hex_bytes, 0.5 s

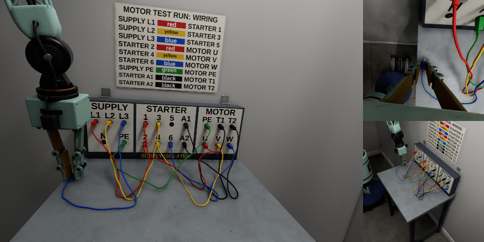R -315 312 504, -1 99 14, 100 0 3, 22. Base. Camera 337, 2 24 97, 100 -7 0

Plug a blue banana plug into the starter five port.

80680480A7F481180FFFD800800800
